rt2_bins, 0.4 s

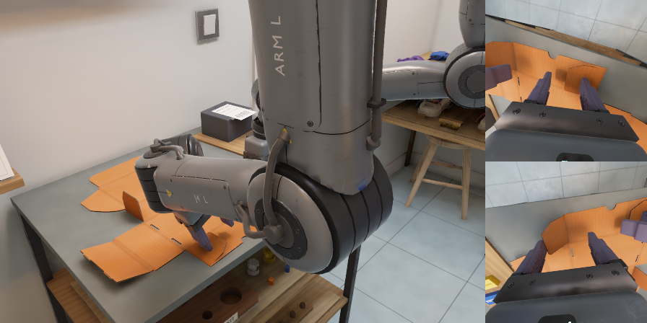R 316 -111 57, 1 8 -100, 1 100 8, 81. L 316 42 29, 0 -36 -93, 1 93 -36, 55. Base. Camera -131 468 522, 58 -66 -48, -76 -65 -2

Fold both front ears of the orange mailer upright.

0 128 133 136 145 128 129 103 128 128 128 128 128 128 103 128 128 128
